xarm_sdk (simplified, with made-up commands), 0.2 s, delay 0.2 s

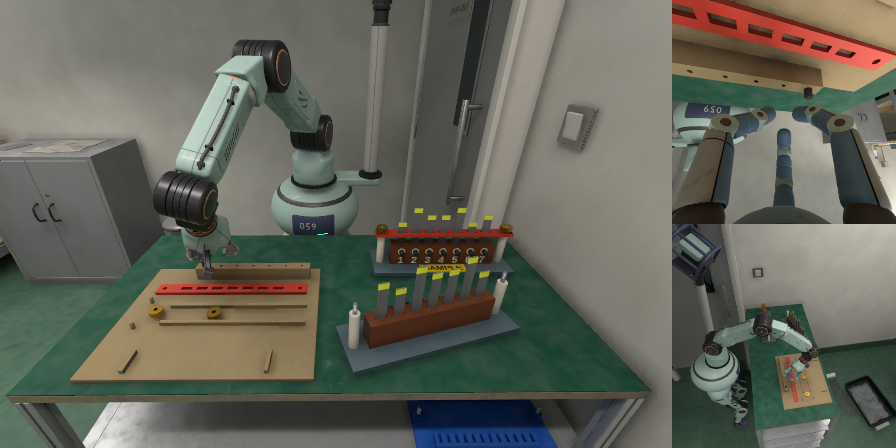R 427 -206 106, -62 -16 -77, -15 -94 32, 24, tips 0 -20 147, 17 10 147, -17 10 147. Base. Camera 1039 66 493, -88 1 -47, 1 100 0
arm.set_servo_cartesian([427.0, -205.9, 106.0, 157.4, 33.8, -22.0])
arm.set_gripper_position(141)
arm.move_thumb(0.0, -19.6, 146.8)
arm.move_index(17.1, 9.9, 146.8)
arm.move_middle(-17.4, 10.1, 146.7)
base.move(0.0, 0.0, 0.0)

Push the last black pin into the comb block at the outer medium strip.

arm.set_servo_cartesian([409.8, -253.6, 91.8, 148.0, 42.4, -27.5])
arm.move_thumb(0.0, -19.8, 146.1)
arm.move_index(17.0, 9.7, 146.8)
arm.move_middle(-17.5, 10.1, 146.7)
base.move(0.1, 0.0, 0.0)
